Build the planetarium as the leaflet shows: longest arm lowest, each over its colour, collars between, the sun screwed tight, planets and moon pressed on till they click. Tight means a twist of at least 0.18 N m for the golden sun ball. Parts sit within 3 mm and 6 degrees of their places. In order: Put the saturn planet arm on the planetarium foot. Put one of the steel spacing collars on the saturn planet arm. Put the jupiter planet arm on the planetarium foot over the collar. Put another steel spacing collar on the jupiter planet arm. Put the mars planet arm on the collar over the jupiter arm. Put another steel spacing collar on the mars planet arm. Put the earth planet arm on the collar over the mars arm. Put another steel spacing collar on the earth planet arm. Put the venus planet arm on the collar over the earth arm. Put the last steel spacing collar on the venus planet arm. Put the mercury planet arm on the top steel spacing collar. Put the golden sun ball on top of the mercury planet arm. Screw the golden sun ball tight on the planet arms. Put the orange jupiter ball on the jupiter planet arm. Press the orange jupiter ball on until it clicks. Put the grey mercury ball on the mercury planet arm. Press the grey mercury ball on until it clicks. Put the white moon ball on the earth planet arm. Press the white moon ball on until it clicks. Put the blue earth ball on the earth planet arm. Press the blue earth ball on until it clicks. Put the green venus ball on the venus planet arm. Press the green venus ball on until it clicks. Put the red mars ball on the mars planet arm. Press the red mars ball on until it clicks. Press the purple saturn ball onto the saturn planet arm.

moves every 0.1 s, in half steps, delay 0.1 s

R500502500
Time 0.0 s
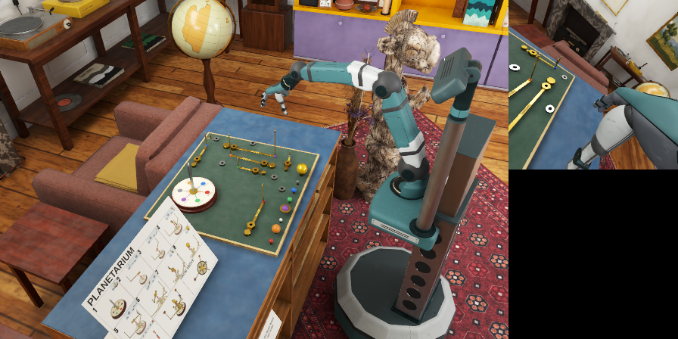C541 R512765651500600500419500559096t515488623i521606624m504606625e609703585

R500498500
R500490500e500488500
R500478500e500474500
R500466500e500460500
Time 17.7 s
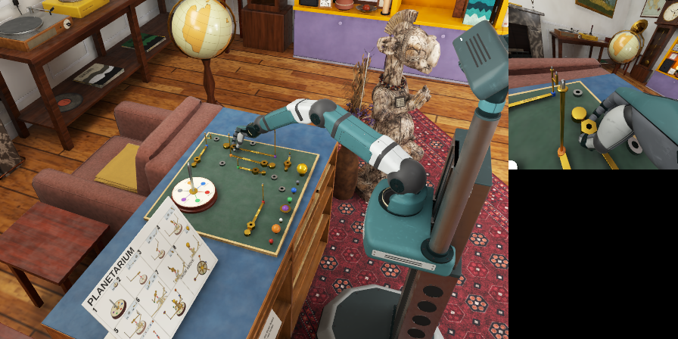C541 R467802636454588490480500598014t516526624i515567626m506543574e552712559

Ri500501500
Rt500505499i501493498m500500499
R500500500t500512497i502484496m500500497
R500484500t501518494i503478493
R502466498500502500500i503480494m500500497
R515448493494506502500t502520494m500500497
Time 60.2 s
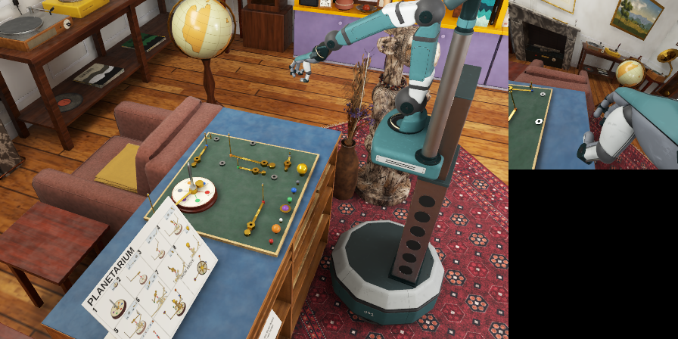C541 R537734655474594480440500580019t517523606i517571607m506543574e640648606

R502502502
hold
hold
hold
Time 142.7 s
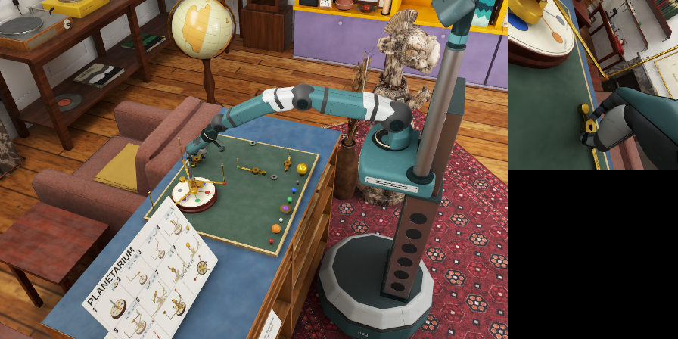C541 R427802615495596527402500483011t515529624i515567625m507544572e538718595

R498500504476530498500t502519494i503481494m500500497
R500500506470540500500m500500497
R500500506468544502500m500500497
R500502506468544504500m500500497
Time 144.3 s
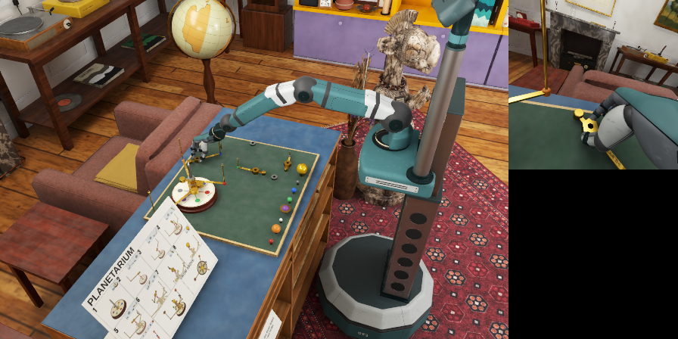C541 R427802616472591469425500567011t514529624i515567625m507545563e540712598

R502448500
R504434500t504519494
R508414499500498498500
R516402497502496496500
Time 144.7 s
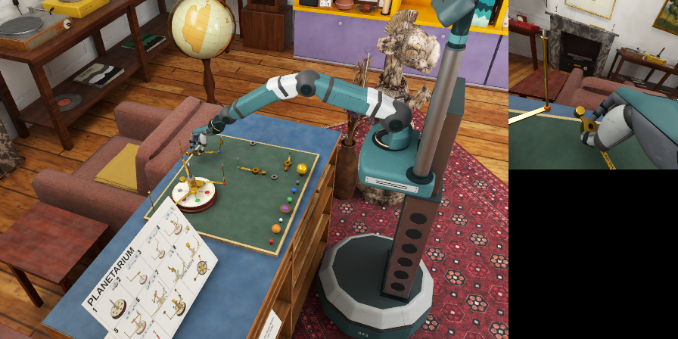C541 R428790616472591469426500567011t515529624i515566625m507545563e542705598

R523394492504494496500
R525396484504492496500
R526400472506490494500
R525406460507484492500
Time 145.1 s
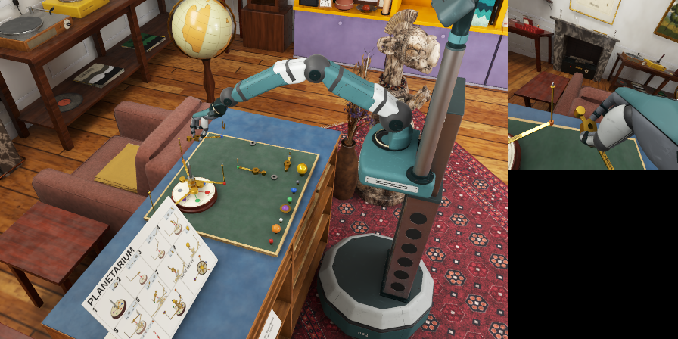C541 R433769614475592471423499564011t516529624i515566625m507545563e548690596

R516412443509480493500
R507422428511476493500
R496438414513472493500
R487452403513470493500
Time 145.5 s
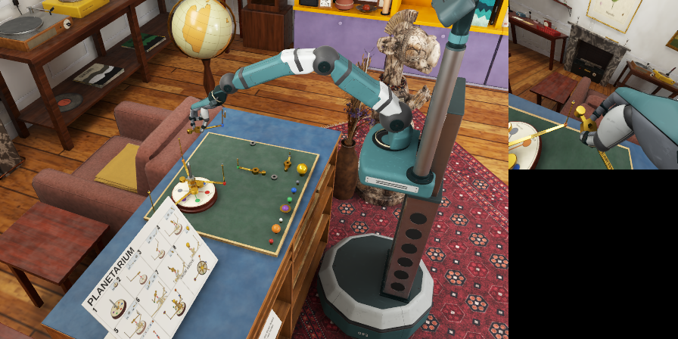C541 R435750600485596475413499549011t516529624i515566625m507545563e555679589

R479468396511470493500
R474482392508472495500
R474496392508472497500
R478508392508474499500
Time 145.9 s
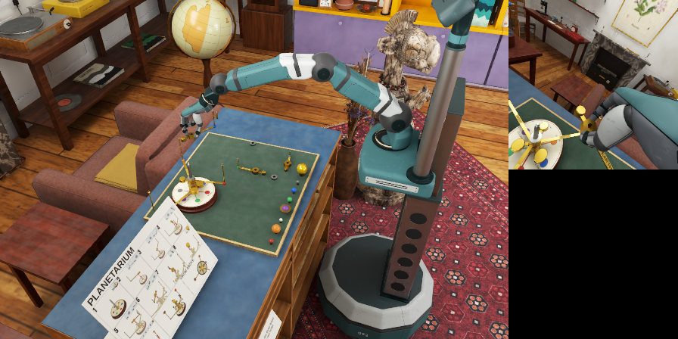C541 R431746581493597479405500532011t516529624i515566625m507545563e552682584

R487526401506478498500
R496542416504484500500
R500544446502490500500
R502536470t501519494
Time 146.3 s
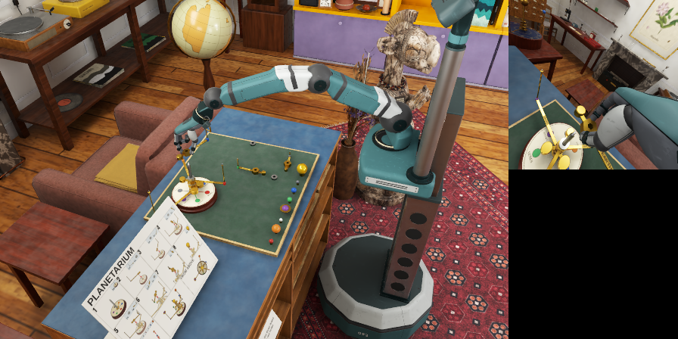C541 R429753562497598482402500517011t516529624i515566625m507545563e547689575

R503522490
R502510496500500500500
hold
hold
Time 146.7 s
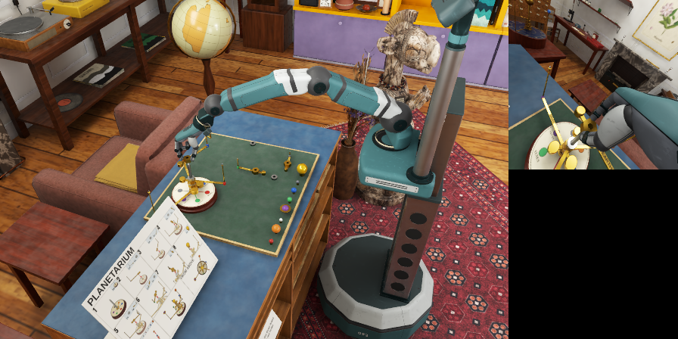C541 R429755561497598482401500517011t516529624i515566625m507545563e547690575

R502508500502498500500
R502514500502496500500
R502520500
R502524500
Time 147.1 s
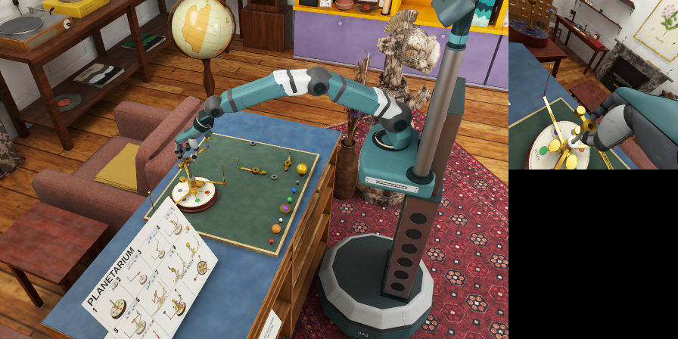C541 R429758560497599483401500515011t516529624i515566625m507545563e547691575

R502526500
R500526502500500500500
R500528502
R502534502
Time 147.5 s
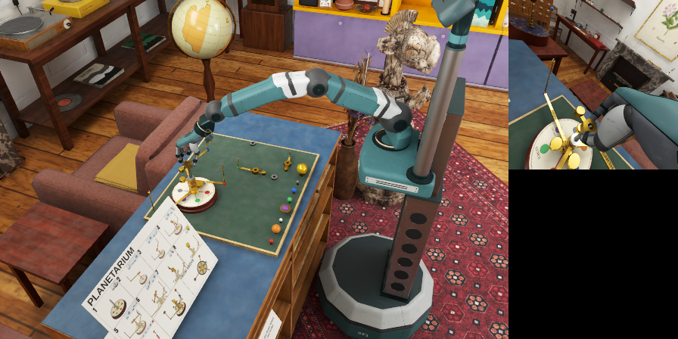C541 R430763561497599483401500515011t516529624i515566625m507545563e546692575

R502546500
R500556500498502500500
R500556500
R502544500
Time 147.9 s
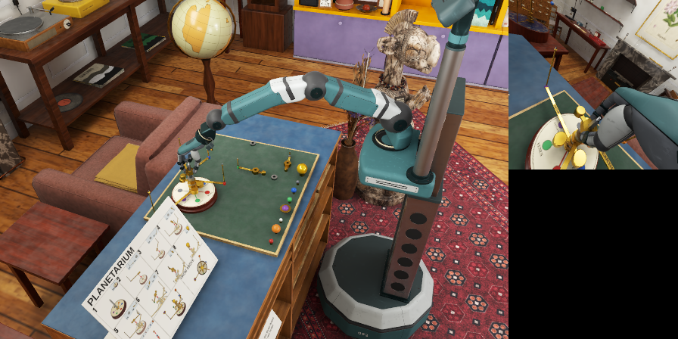C541 R430773561497598482401500516011t515529624i515566625m507545563e544696575

R502522500
hold
hold
Rt501514496i502485496
R500500502t500505499i501495499
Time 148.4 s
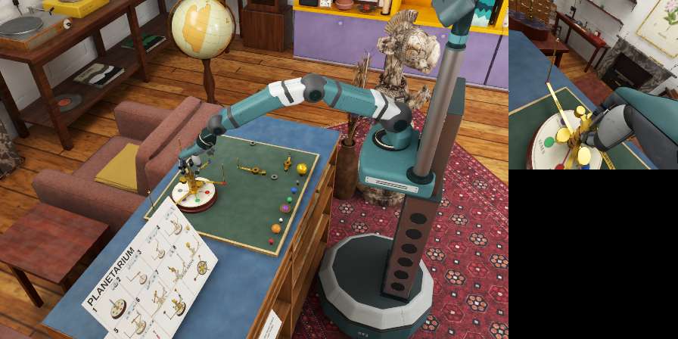C541 R430776560497598482401500516011t515529624i515567625m507545563e543697575

Rt500499500i500501500
Rt500497500i500503500
Rt500496500i500504500
hold
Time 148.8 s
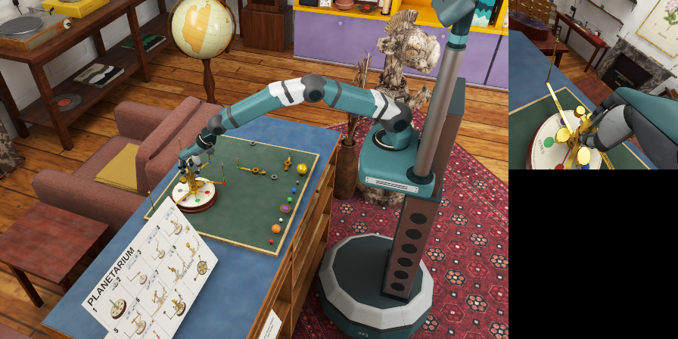C541 R430776561497598482401500516014t515527624i515568625m507545563e543697575

Rt500496500m500500502
Rm500499505
R500494500m500500506
R500482500m500500506
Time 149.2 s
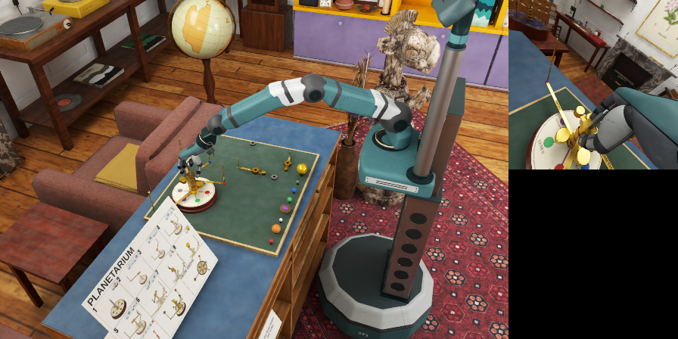C541 R430776561497598482401500516020t515523624i515571625m507545565e543697575

R502468502t500499500m500500506
R502460506500502500500
R501460510m499499503
R501468512500502500500
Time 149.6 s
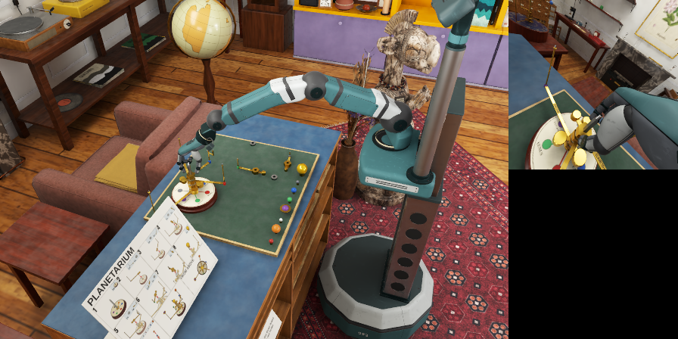C541 R430769561497598482401500517021t515522624i515571625m507544573e545693575

R501478510500502500500m500500501
Rm500500501
hold
hold
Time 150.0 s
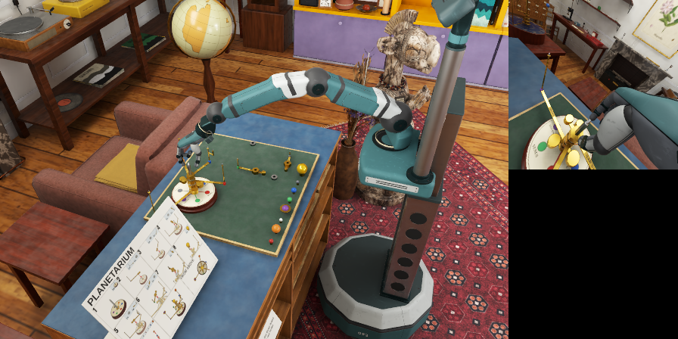C541 R430764563497598482402500518020t515522624i515572625m506544574e546692576

hold
Rt500499500i499502500
Rt500492502i499510502
Rt500480501i499522501
Rt500474500i500526499
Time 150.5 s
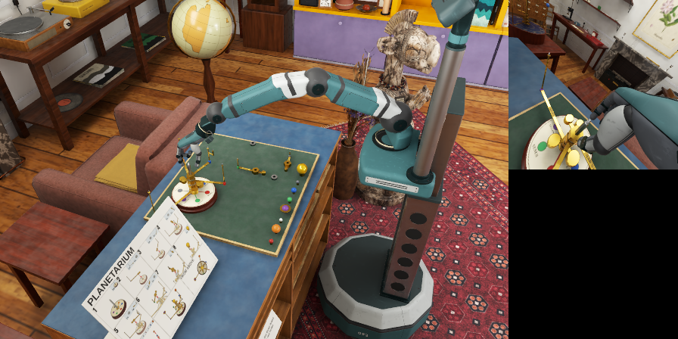C541 R430765563497598482402500518033t515514626i514582627m506543574e546692576

Rt501474498i501524497
Rt500482497
hold
Rt500496499
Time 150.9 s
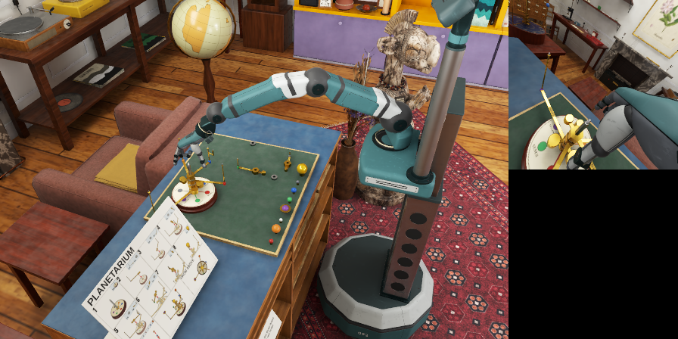C541 R430765563497598482402500518069t515490624i515605624m506543574e546692576

hold
hold
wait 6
R513488509500502500500t500507502i500488502
R530472522500504500500t500512501i500483498
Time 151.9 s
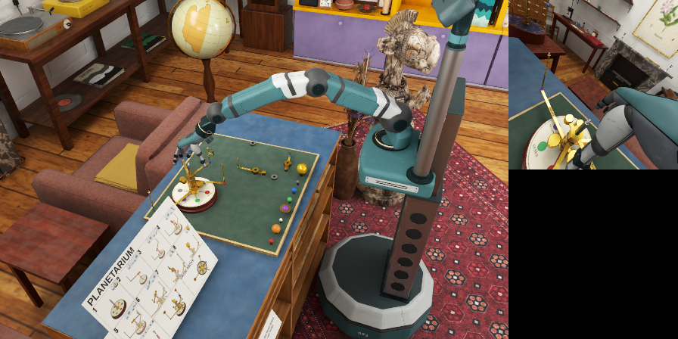C541 R430765563497598482402500518072t515487623i515605624m506543574e546692576

R555454546498508502500t500511501i500484497
R571450567498512500500t500511499i500487488
R580460586498516500500t500509495i501488485
R579482600498518500500t500511488i501489487
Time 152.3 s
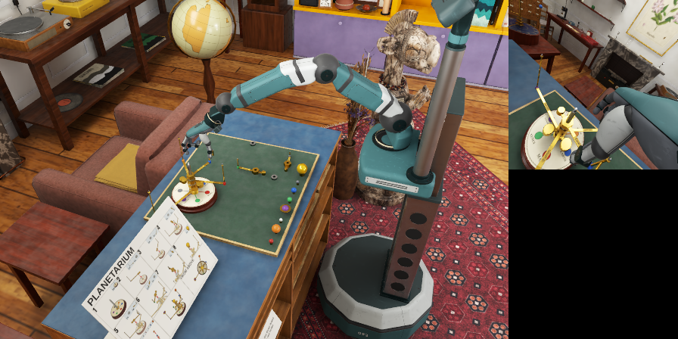C541 R440757571495598482403499523049t515500624i515586620m506543574e555678579

R574506610498520498500t500512483i501491493
R570524611498522498500t501511486i500498498
R568540611500522498500t500507495i500498500
R566550609500520500500t499502501i500496499m500500499
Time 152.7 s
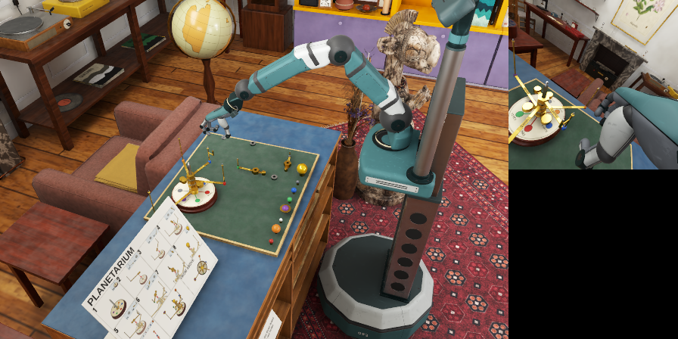C541 R457757595491598481408500539027t516516608i517574608m506543574e568666588

R565560607500520500500t500503499i500498500m501500500
R563568603500520498500t500503497i500498499m500500499
R561574599500520498500t501508496i501495498m500500497
R559580596500520500500t501502499i500501500m500500501
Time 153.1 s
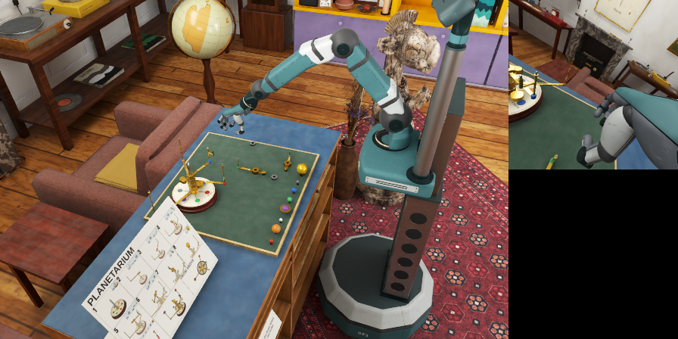C541 R470769615489598482414500552022t516520607i517571607m506543574e569666595

R559584594500520500500t500501500i500498500m500500501
R558586590500518500500t500498501i499504502
R550582580500516500500
R543576567500514500500
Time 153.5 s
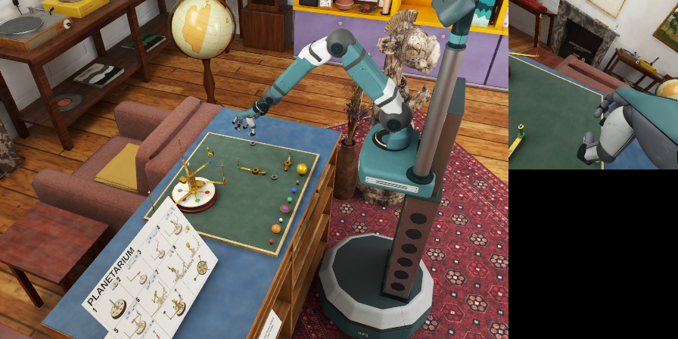C541 R482786633487598484422500563020t516522606i517570607m506543574e566672604

R533558548500510500500
R522540532500506500500
R511522515
hold
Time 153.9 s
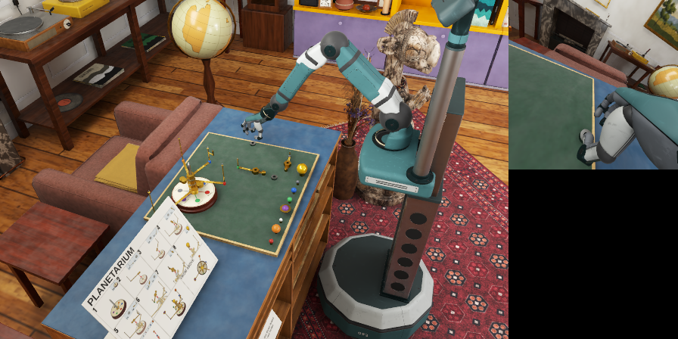C541 R487797642486598484427500568021t516522607i517572608m506543574e564676609

hold
R502502502500500500500
hold
hold
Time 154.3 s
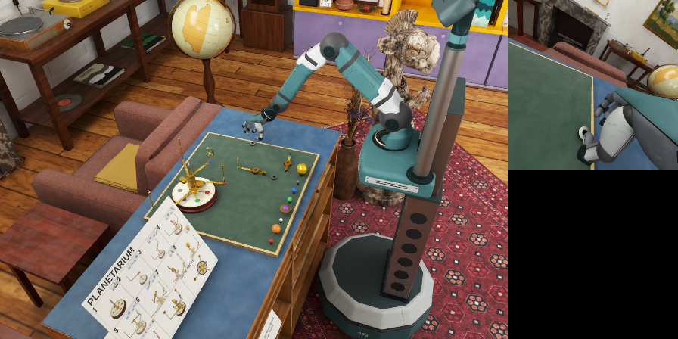C541 R487797642486598485427500568021t516522607i517572608m506543574e564676609

R500522502
R500542502
R500552502
R500546500t501505500i501495500
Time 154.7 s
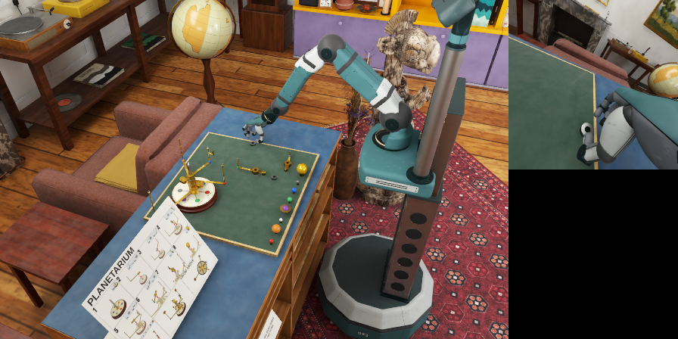C541 R487803642486598485427500568021t516522607i517572608m506543574e561680611

R500530500
Ri501495500
R500504500i500495500
R502504500t500501500i500495500
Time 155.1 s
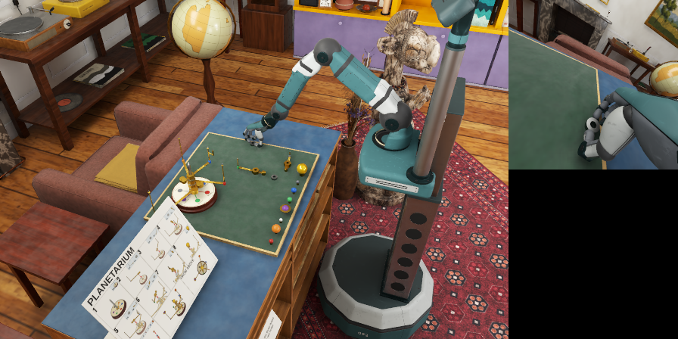C541 R487807642486598485427500568014t517526607i517567608m506543574e559683612

Rt500501500i500495500
Rt500503500i501494500
Rt500500499i500499499
Rt500502499i501497498m500500499
R500502500t500503498m500500497
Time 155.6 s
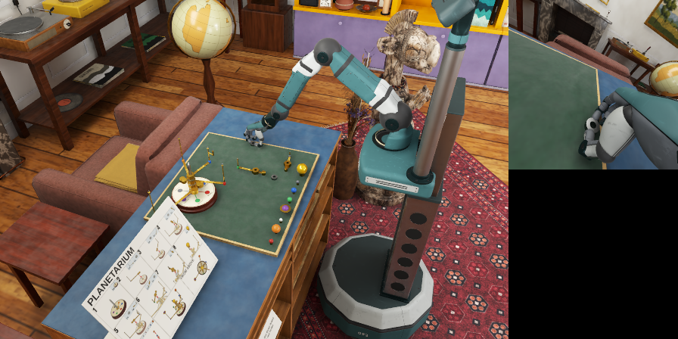C541 R487807642486598485427500568012t517527607i518563608m506543574e559683612

R500492500
R496480496t500504499i500495498m500500497
R487472485500496500500m500500497
R474466470500492500500i501494498m500500497
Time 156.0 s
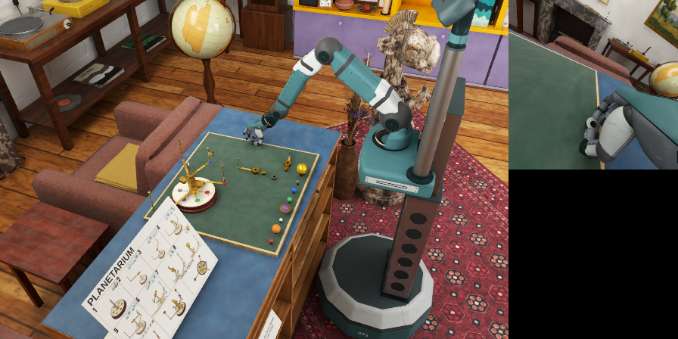C541 R486804641486598485426500568010t517529607i518564608m506544570e561680610

R465458457500490500500m500500497
R459454451500488500500
R458452447500488500500m500500497
R456452447500488500500
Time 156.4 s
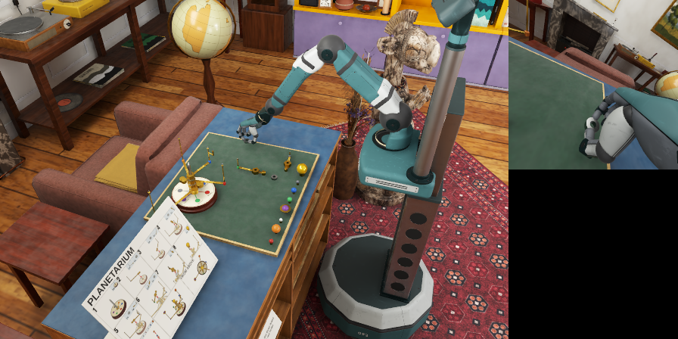C541 R479794632487598484421500561010t518529607i518563609m506544567e562676604

R456450445500488500500
R458450445500488500500m500501497
R458452445500488500500
R458452445500488500500
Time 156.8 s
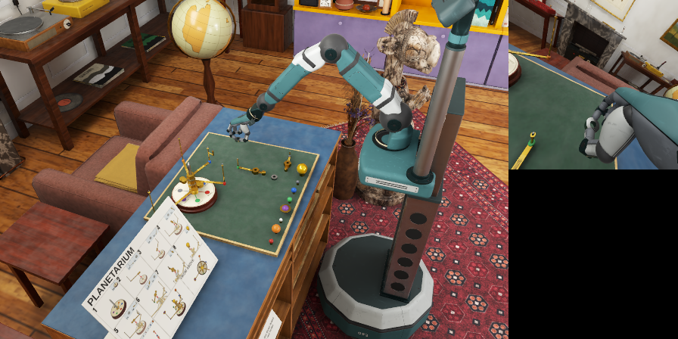C541 R471785622489598483417500555010t518529607i518563609m506544564e562674600

R458452445500488500500
R458452445500490500500
R458452443500490500500
R460452443500490500500
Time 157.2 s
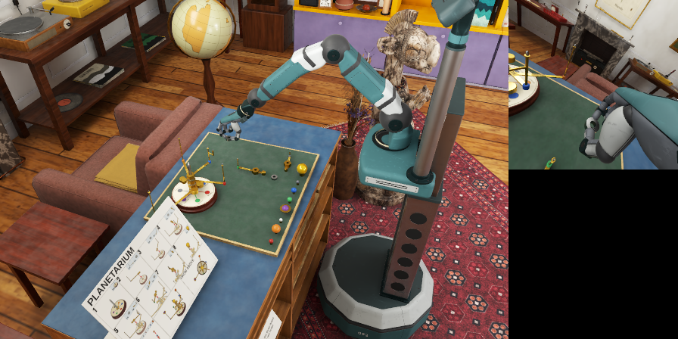C541 R461773610490598482412500547010t518529607i518563609m506545563e563672593

R460452443500490500500
R460454441500490500500
R462456441500490500500
R462456441500490500500
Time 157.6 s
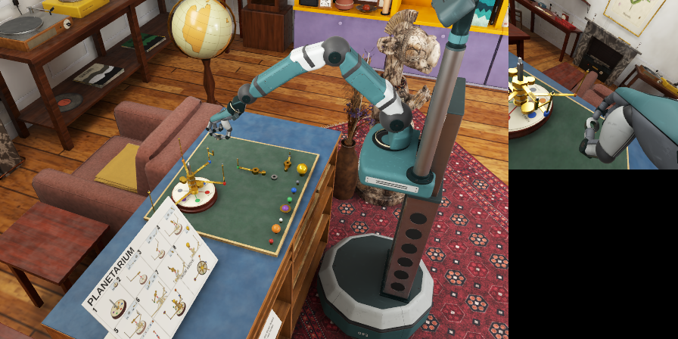C541 R454765600492598481409500541010t518529607i518563609m506545563e562671590

R460456439500490502500
R460458437500490502500
R461464435500488500500
R461468435500488500500
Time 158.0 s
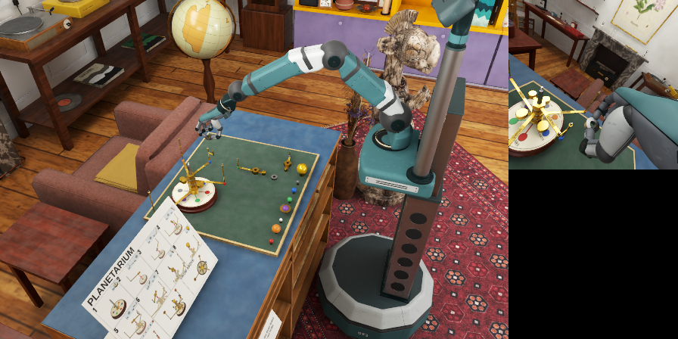C541 R446755588493598481406500534010t518529607i518563609m506545563e560673585

R459476433500490500500
R457484429500490500500
R457500427500490500500
R459514429500490502500
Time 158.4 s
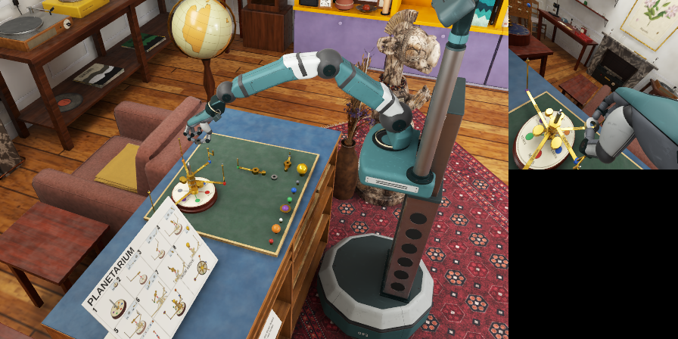C541 R436751572495598480403501526010t518529607i518563609m506545563e554680579

R462532437500490502500
R468542448500492502500
R478544464
R487536481
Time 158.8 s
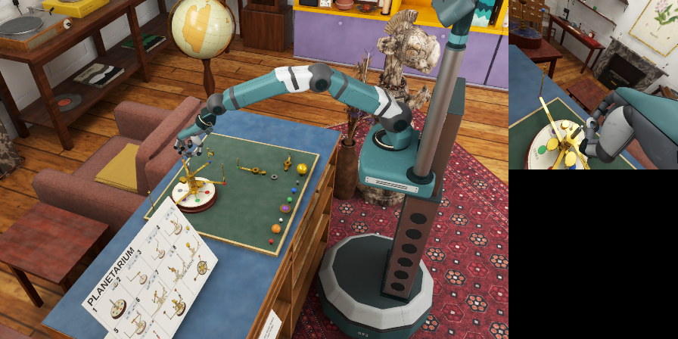C541 R430758562496598480402500520010t518529607i518563609m506545563e547689575

R497520492
hold
R500502498500500500500
hold
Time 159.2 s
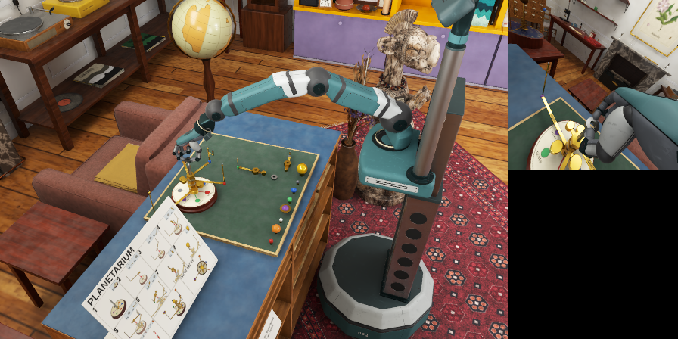C541 R429760560496598479402500520010t518529607i518563609m506545563e546691575

hold
R500508502
R500516504
R500524504
